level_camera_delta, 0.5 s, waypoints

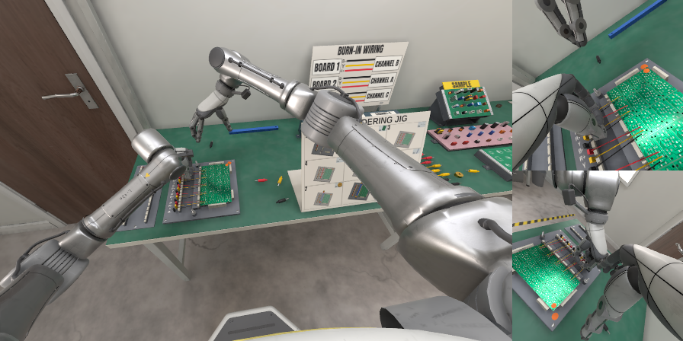R -151 449 574, 0 100 -1, -92 0 -40, 104, tips 9 -10 133, 25 112 135, 7 113 135, -11 113 131. L -245 565 479, 12 99 -11, 11 -12 -99, 0, tips 19 -45 122, 20 -56 123, 7 -47 77, -10 -44 68. Base. Camera 597, 0 75 66, 100 0 0

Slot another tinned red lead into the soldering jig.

R500500500500500500500t500500500i500500500m500500500r500500500 L498517501500498500500t500495498i501504498m500500501r500500501 B500500500
